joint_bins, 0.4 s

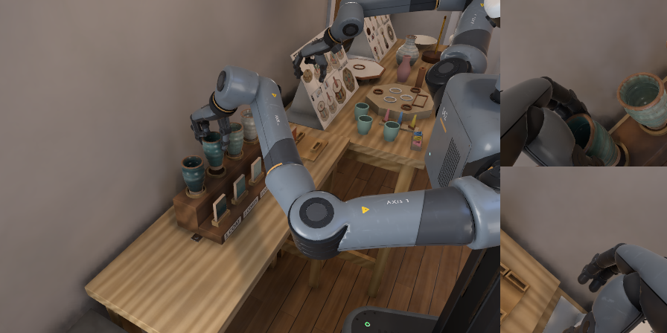R joints 60 135 -66 118 -87 48 -154, 435 -477 217, -1 -16 -99, 95 -31 4, 59, tips 17 9 124, 27 85 125, 6 85 125, -13 41 67. L joints 73 26 -53 87 52 -77 40, 651 -79 193, 0 -1 -100, -88 48 0, 46, tips 17 -14 124, 26 -76 125, 6 -78 125, -13 -42 57. Torso joints 596. Camera 386 708 723, 17 -78 -60, -98 -20 -2

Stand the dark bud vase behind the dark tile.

128 128 128 128 128 128 128 158 128 128 128 128 128 128 128 128 128 128 128 128 126 129 127 132 124 130 130 83 128 128 128 128 128 128 128 128 128 128 128 128 128
